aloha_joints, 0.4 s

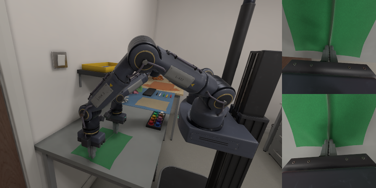R joints -26 92 20 46 -44 61 -34, 521 167 14, 0 0 -100, 100 0 0, 2. L joints 25 58 3 77 -33 41 -89, 528 377 14, 0 0 -100, -100 0 0, 2. Torso joints 539. Base. Camera 200 780 480, 27 -91 -31, -95 -31 8
[0.435, 1.021, 0.045, 1.343, -0.573, 0.710, -1.560, 0.02, -0.451, 1.606, 0.348, 0.805, -0.776, 1.065, -0.601, 0.02, 0.539, 0.000, 0.000, 0.000]

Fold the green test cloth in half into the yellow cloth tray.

[0.424, 0.956, 0.056, 1.376, -0.564, 0.746, -1.562, 0.02, -0.449, 1.550, 0.379, 0.847, -0.793, 1.098, -0.581, 0.01, 0.538, 0.000, 0.000, 0.000]
